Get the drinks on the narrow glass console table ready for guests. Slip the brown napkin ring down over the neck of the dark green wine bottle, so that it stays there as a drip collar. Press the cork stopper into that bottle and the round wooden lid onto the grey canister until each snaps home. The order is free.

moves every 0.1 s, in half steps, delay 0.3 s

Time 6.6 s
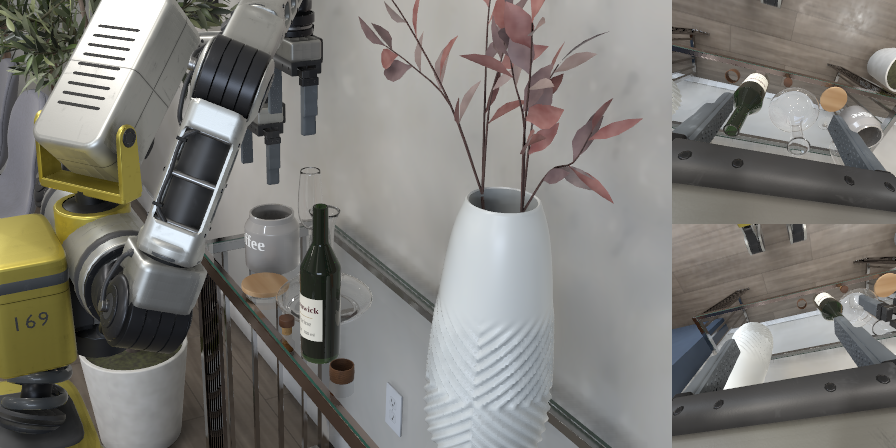C523 R488602577500600500455500589110e475569510 L472641631500600500455500589110e406598657

hold
L501514510500492500500
L501536524501482498500
L501558540501472498500
L499574551501464498500
L497586555502458497500e480534518
L494592555504456498500e480538518
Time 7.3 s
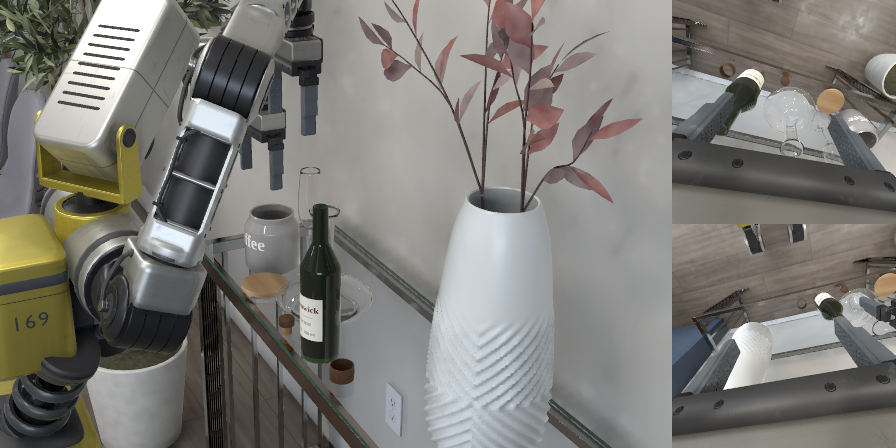C523 R488602577500600500455500589110e475569510 L472648636501600500444500583110e404601660

L493592557504456498500e482552522
L490594558504454498500e482558522
L487590563504454498500e480558518
L485586566507454497500
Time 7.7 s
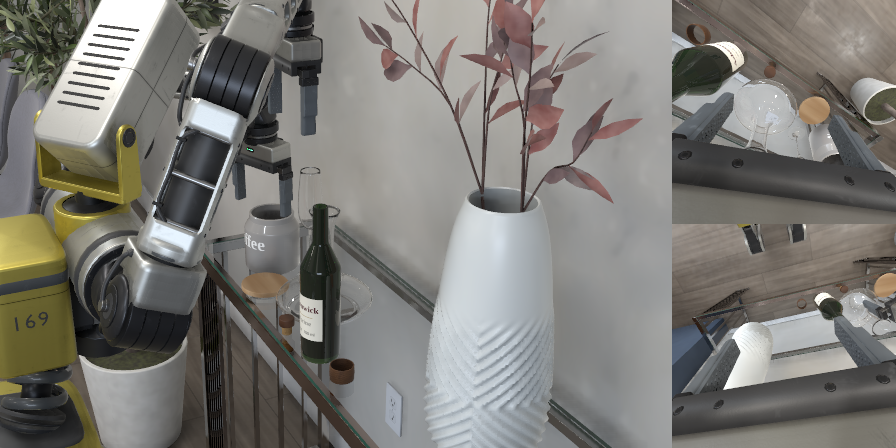C523 R488602577500600500455500589110e475569510 L471668648502600503420500561110e400611664

L484580572507452497500e478546510
L482574578508450498500e486542508
L485572582510450499500
L489572583510450499500
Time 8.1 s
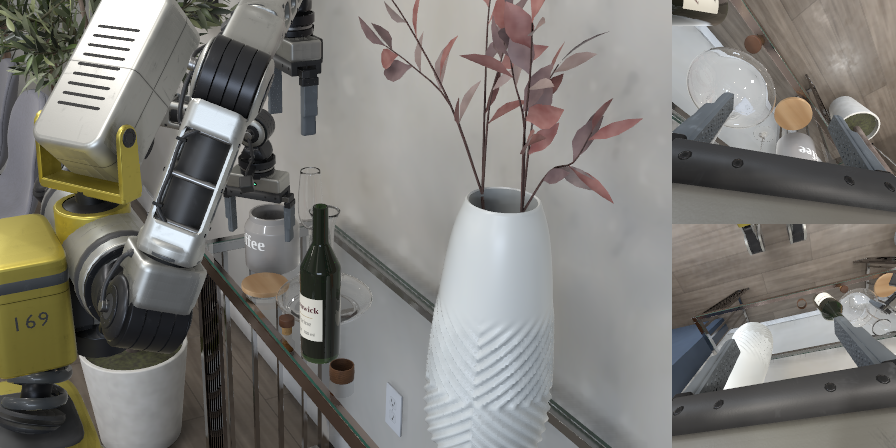C523 R488602577500600500455500589110e475569510 L468687663502600507404500528110e396622667

L496574575510450499500e518530504
L504576566507454500500e531526503
L509570550507464500500
L512554533504472500500
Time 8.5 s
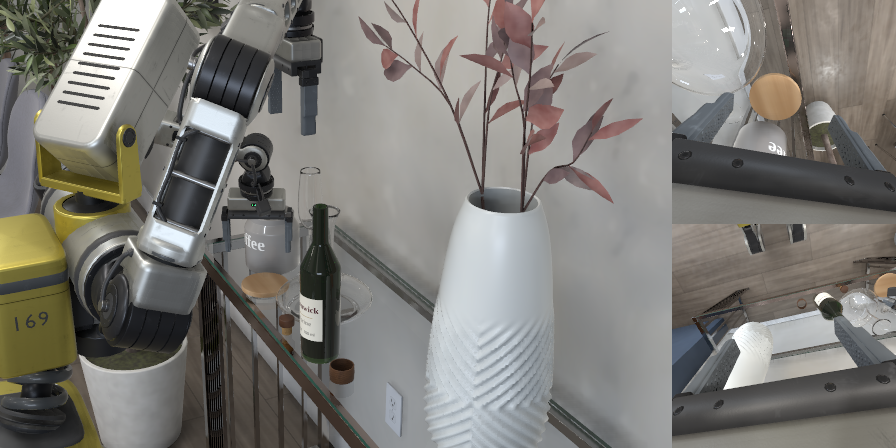C523 R488602577500600500455500589110e475569510 L466704680498599514401499489110e398629668

L510534518503484499500
L506514506501494498500
hold
hold
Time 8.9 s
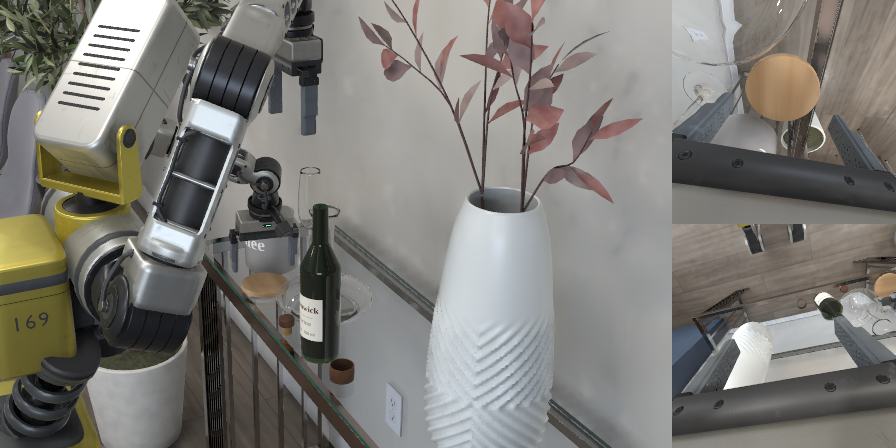C523 R488602577500600500455500589110e475569510 L468716688494599516405500468110e406633668

hold
hold
L500512500
L499526502
L499534502
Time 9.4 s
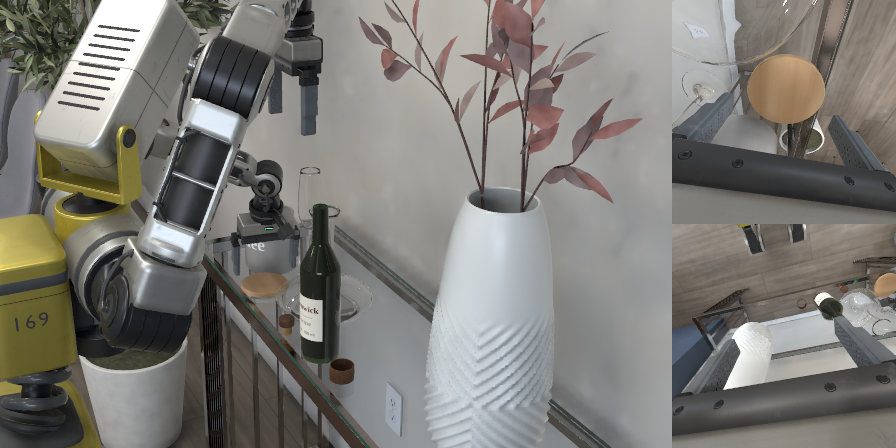C523 R488602577500600500455500589110e475569510 L468716688495599516405500467110e406633668

L499532502
L499526502
L499520502
L500512500
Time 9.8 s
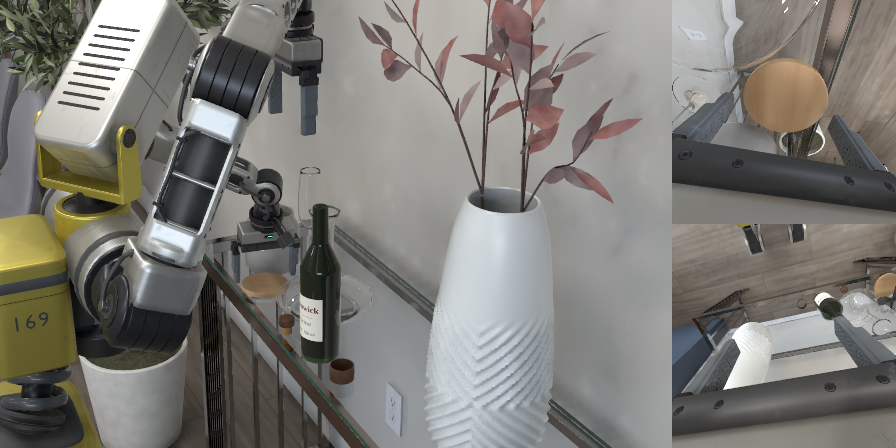C523 R488602577500600500455500589110e475569510 L468723689495599516405500467110e408635668

hold
L500502500
L500500500500500500460
L500500500500500500460
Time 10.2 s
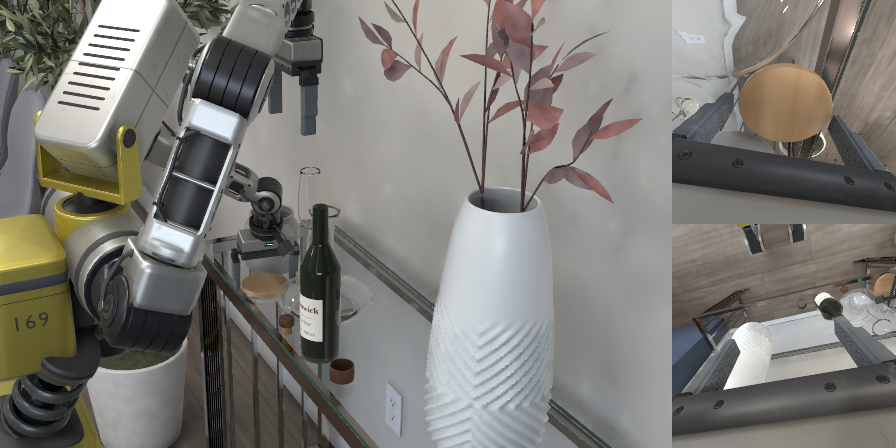C523 R488602577500600500455500589110e475569510 L468726689495599516405500468110e409637668

L500500500500500500460
L500500500500500500490
L500500500500500500490
L500500500500500500490
hold
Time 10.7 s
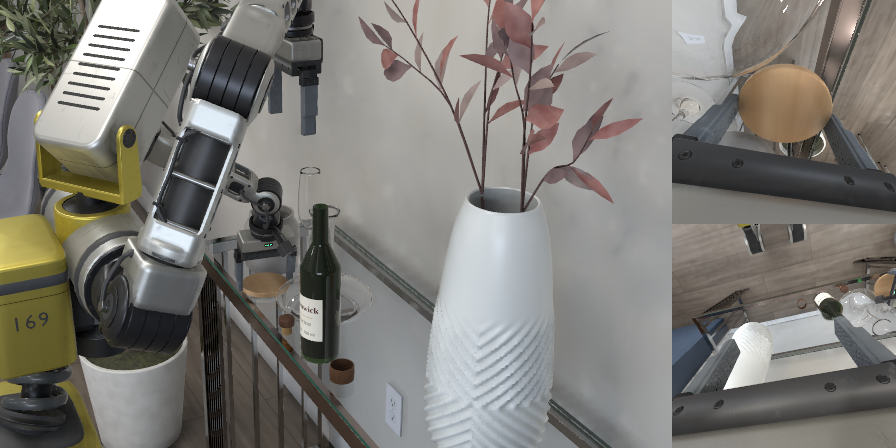C523 R488602577500600500455500589110e475569510 L468726689495599516405500468098e409637668

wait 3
L498470499
L495438497
L491414495500498500500
L485404493
L482400491
L482398491e464470497
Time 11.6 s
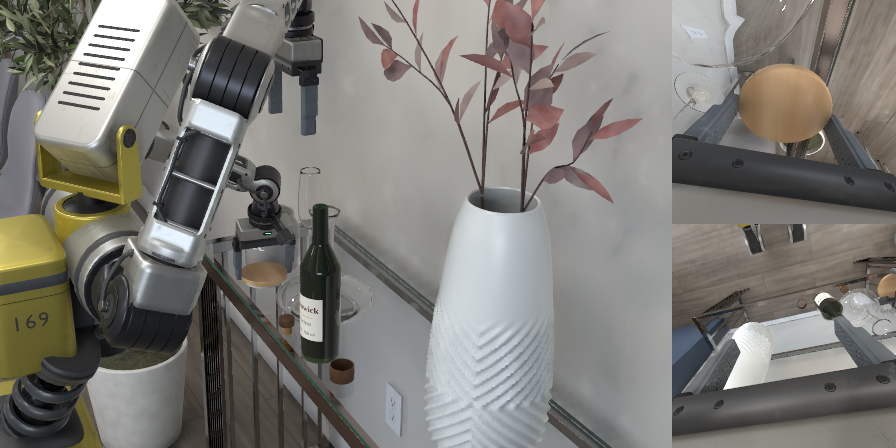C523 R488602577500600500455500589110e475569510 L466714688495599516406500467098e403633669

L485396493
L488404504499502502500
L486442541499508502500
L484480579500512500500
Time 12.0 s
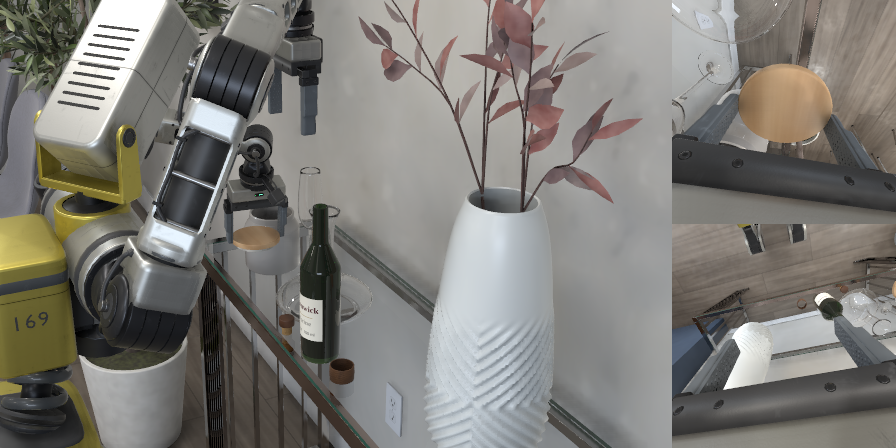C523 R488602577500600500455500589110e475569510 L463692687495599516406501467098e395627668

L488494599500514500500
L499490600502516501500
L522482594503520499500
L543478583503522499500
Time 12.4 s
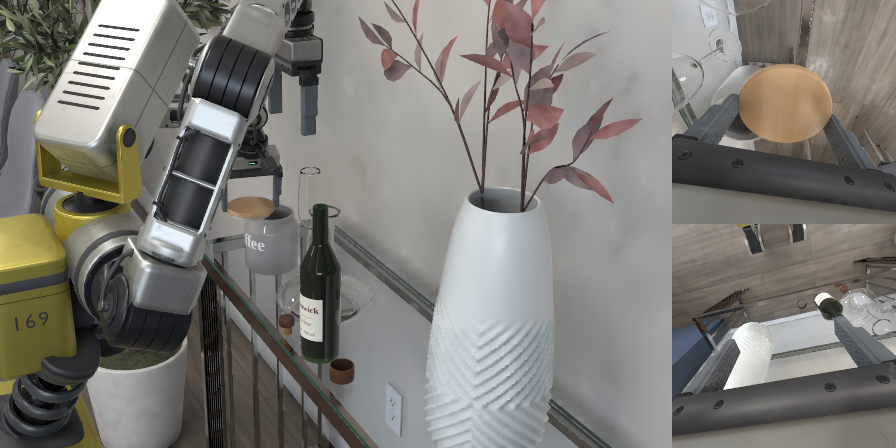C523 R488602578500600500455500589110e475569510 L460684701496599516403500475098e395626668

L545480563502520501500
L538486542502516501500
L522492521
L509498508
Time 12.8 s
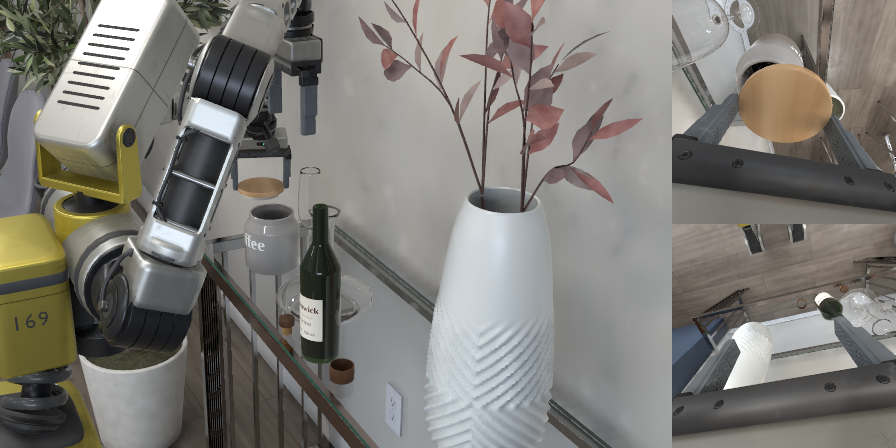C523 R488602578500600500455500589110e475569510 L467680719498599516401499489098e410625667

hold
hold
L501520498
L500542500
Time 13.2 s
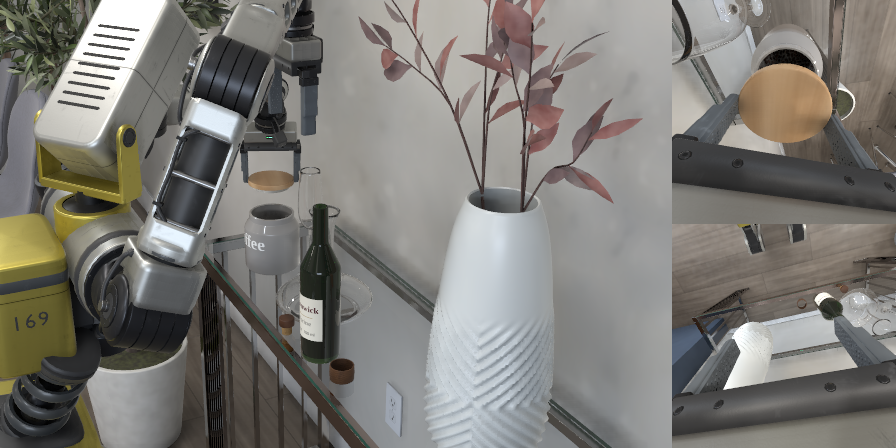C523 R488602577500600500455500589110e475569510 L470679722498599517400500493098e415625666

L500552500e496512500
L500550500
L500540500501502498500
L501532498
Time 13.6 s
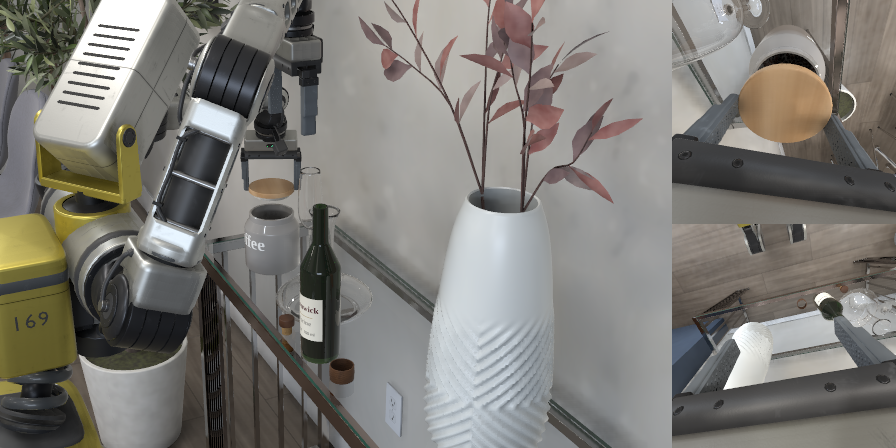C523 R488602578500600500455500589110e475569510 L470686721498599517400500492098e415627666

L500522500500500500500
L500518500
L502516501
L500516500
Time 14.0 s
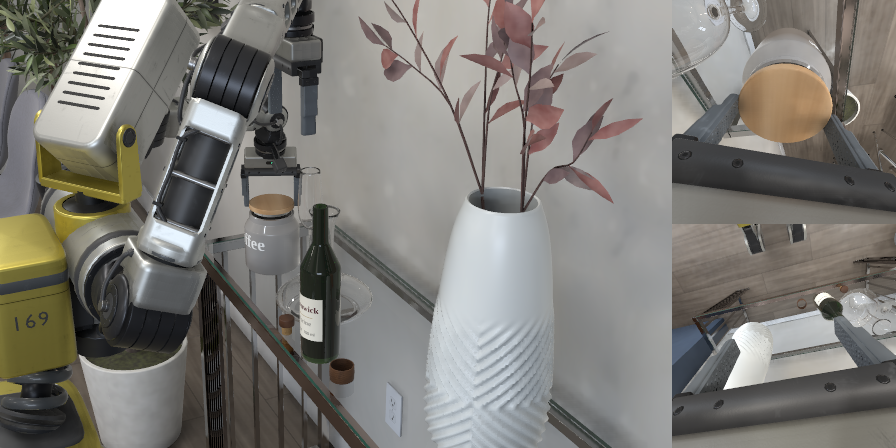C523 R488602577500600500455500589110e475569510 L470694721499598517400500493098e415630667

L500518500
L500522500
hold
hold
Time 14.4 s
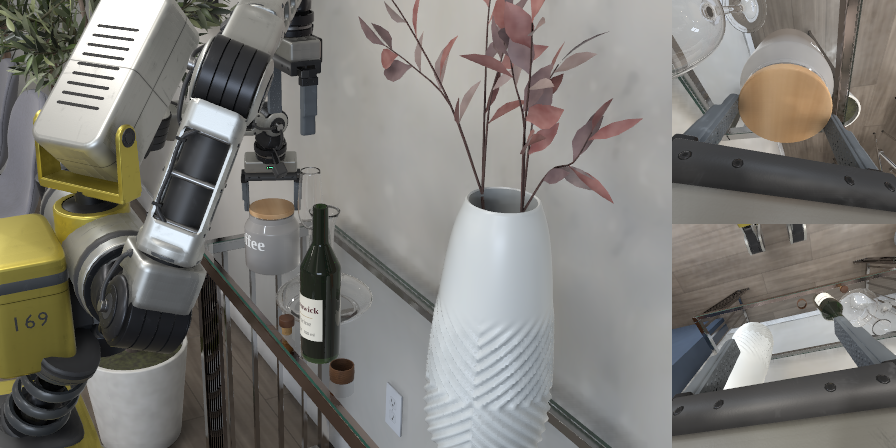C523 R488602577500600500455500589110e475569510 L470696721499598518400500493098e415631667

L500512500
L501506498
L501500498
L501498498
hold
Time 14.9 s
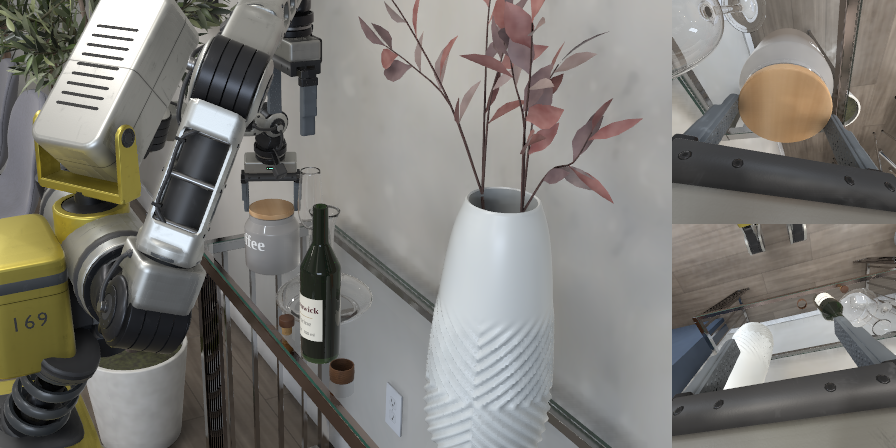C523 R488602577500600500455500589110e475569510 L470696722499598518400500493098e415631667

hold
L501498498500500500512
hold
hold
hold
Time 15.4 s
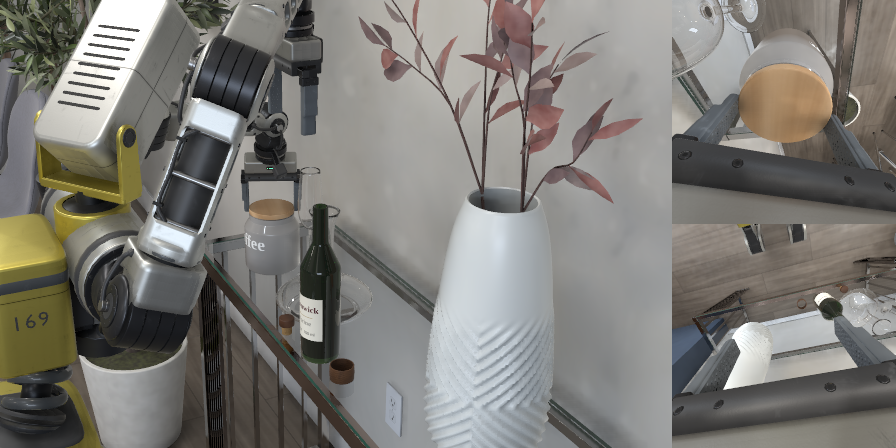C523 R488602578500600500455500589110e475569510 L470696721499598518400500493098e415631667

L495486497
L486464489498498499500
L471458468498496499500
L454474441499494502500
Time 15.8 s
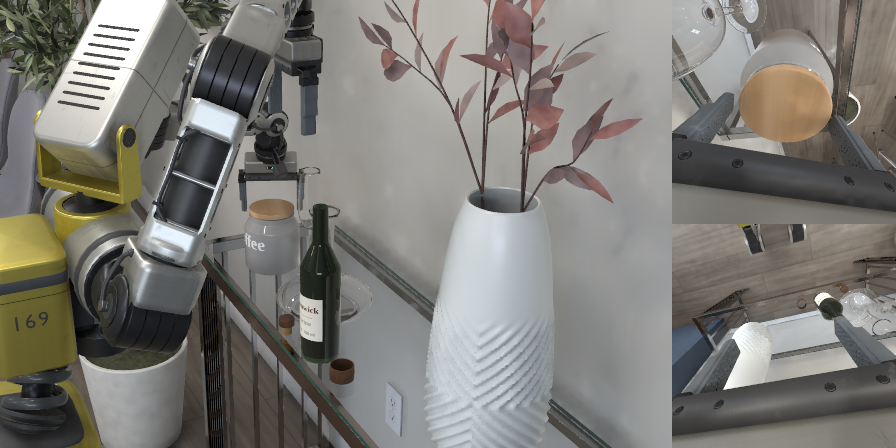C523 R488602578500600500455500589110e475569510 L470695721499598518400500493110e414630667

L455496421499494502500
L465514408500496500500
L478522402502496501500
L492524399
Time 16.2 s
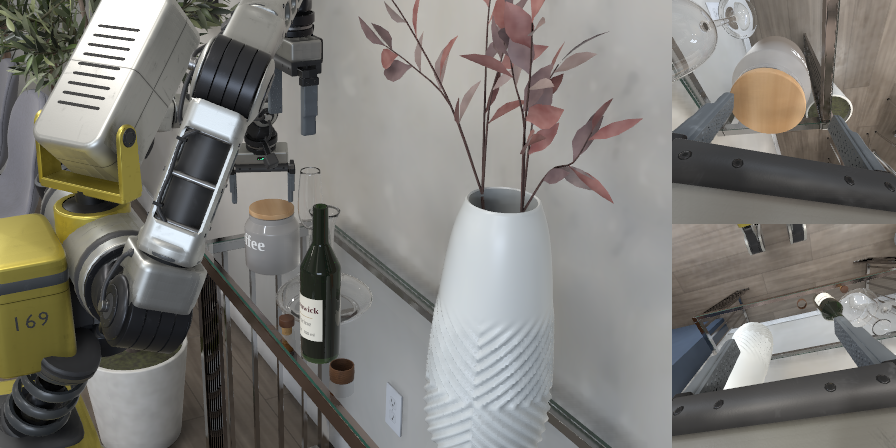C523 R488602577500600500455500589110e475569510 L462688712498599517401500490110e398627668

L502526398502498501488e485500498
L505528397502500501500
L508526399502502501478
L510524400502502501500
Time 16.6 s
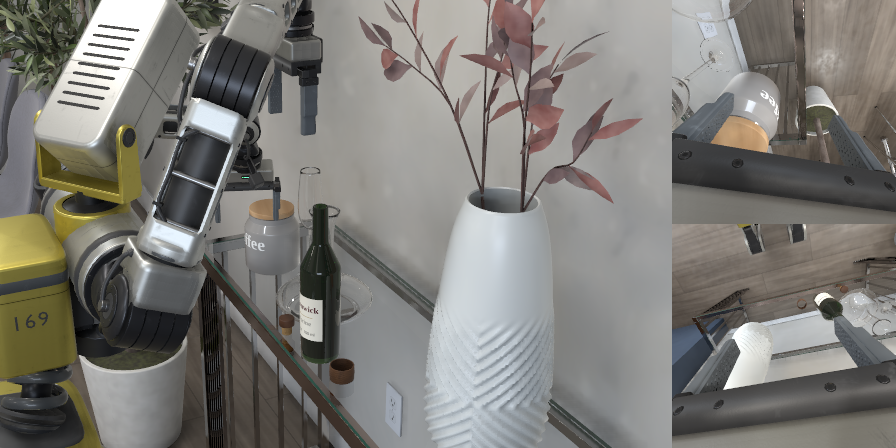C523 R488602577500600500455500589110e475569510 L459693691498598519401500487110e389629668

L514522401502502501488
L515524399502504501500
L513522400503504499494e554488500
L513520400503506499500
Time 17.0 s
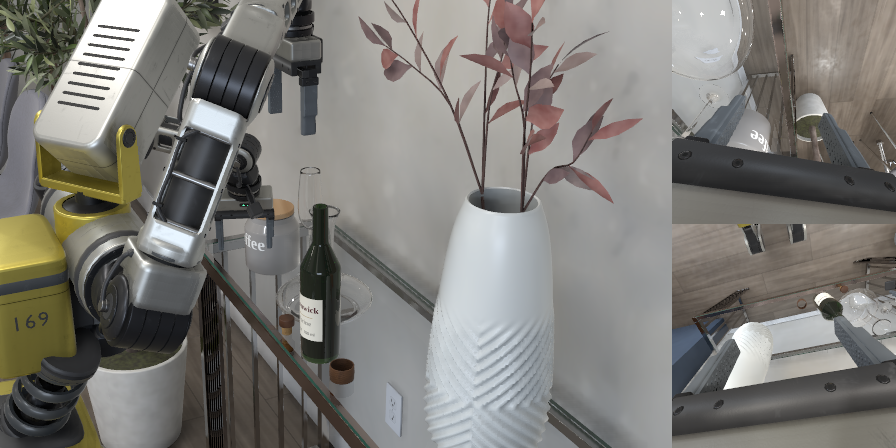C523 R488602577500600500455500589110e475569510 L460698668498598521401500488074e393629668

L513516400503506499500
L511516399503508502500
L514516401504508500500
L519516401503508499500e601496473
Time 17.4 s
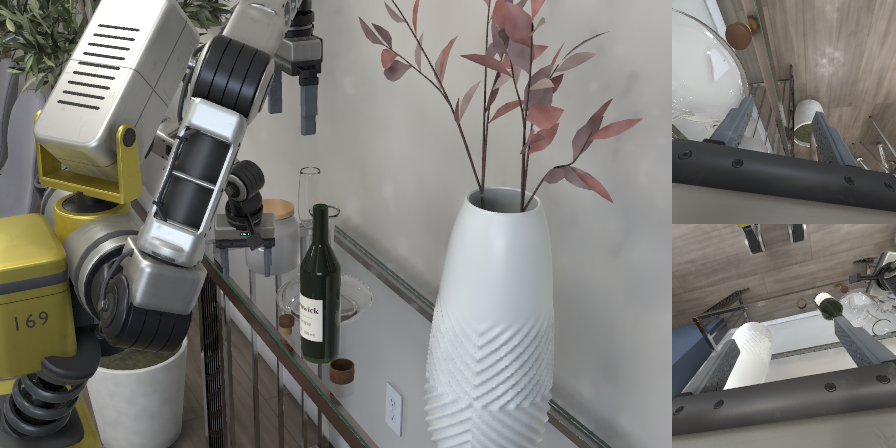C523 R488602577500600500455500589110e475569510 L463703646498597524400500492068e407627668

L528514402503508499500
L539514407504508500500
L553516418506506501500
L570516433507502500500
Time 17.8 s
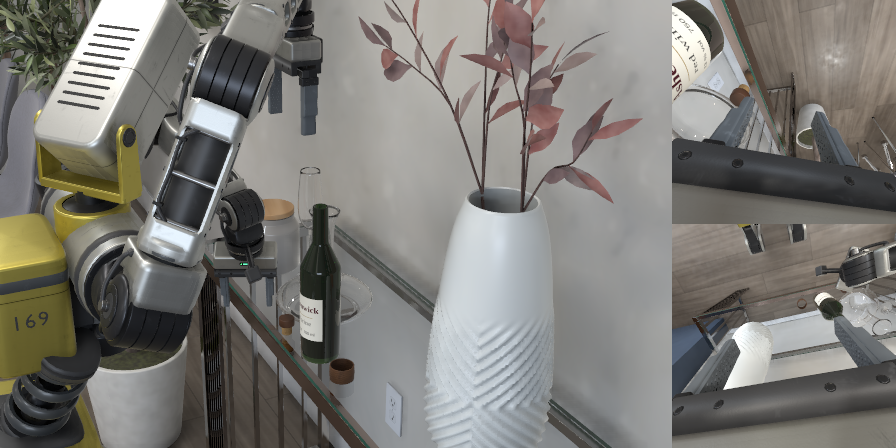C523 R488602577500600500455500589110e475569510 L466706624500596528400500498068e430627661

L584516451510500499500
L594516469510496499500
L598516483508494498500
L597514494507492500500
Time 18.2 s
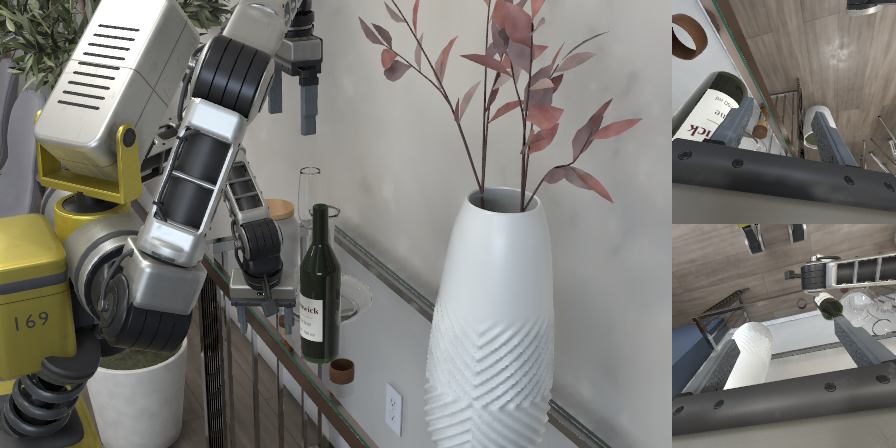C523 R488602577500600500455500589110e475569510 L479709607500594533400500501068e452630646

L589512504507492500500
L574510506507494500500
L548506506506496499500
L520502505
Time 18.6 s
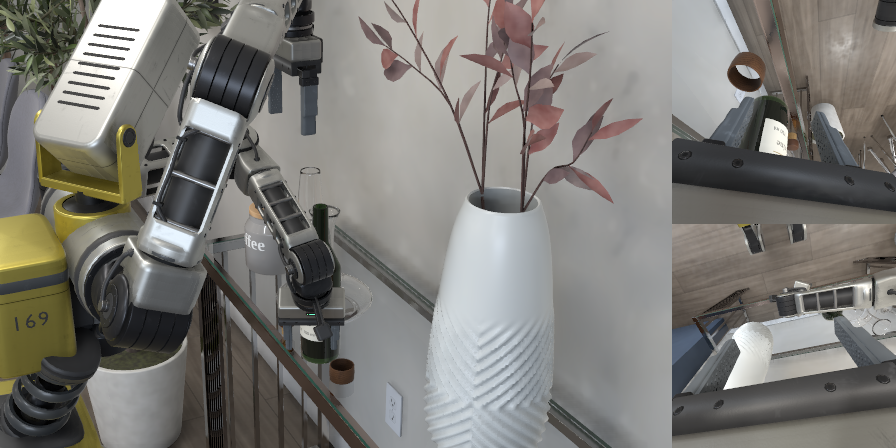C523 R488602577500600500455500589110e475569510 L500713603498592539400499496068e462635633

hold
hold
L501500503
L501510503
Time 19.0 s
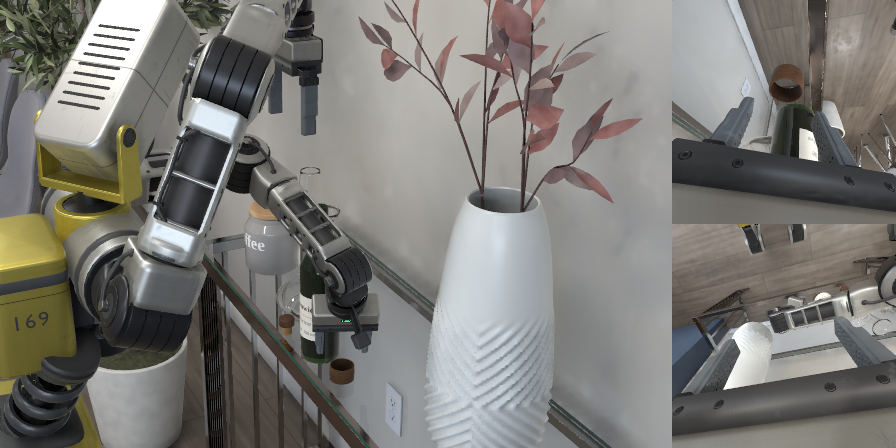C523 R488602577500600500455500589110e475569510 L509714603497591542400500493068e465636629

L500528504
L499542506
L499546506
L500540504
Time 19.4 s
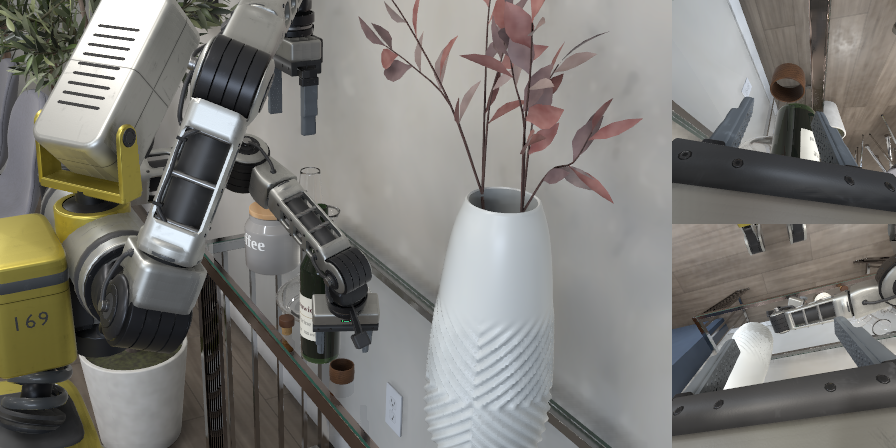C523 R488602577500600500455500589110e475569510 L509716604497591542400500493068e465638629

L501532503
L501520503
L499512502
L500506500
